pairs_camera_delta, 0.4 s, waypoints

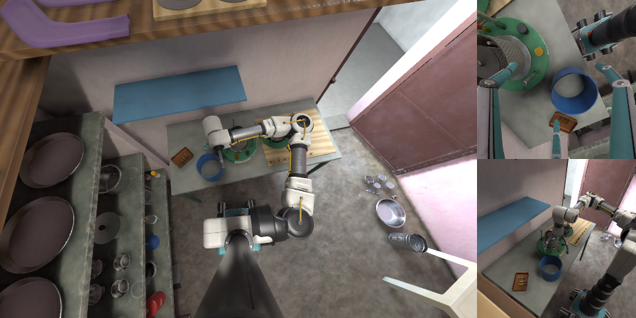R -105 -31 940, 1 35 94, -73 64 -23, 175, tips 0 -96 199, 83 48 199, -83 48 199. Base. Camera 1079, 0 -36 -93

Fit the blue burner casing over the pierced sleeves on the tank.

position x=-78 y=+53 z=+32 rotation rx=-0.3 ry=-0.1 rz=+0.0 thumb thumb_x=+0 thumb_y=+0 thumb_z=+0 index index_x=+0 index_y=+0 index_z=+0 middle middle_x=+0 middle_y=+0 middle_z=+0 | base forward=+0 left=+0 turn_left=+0.0
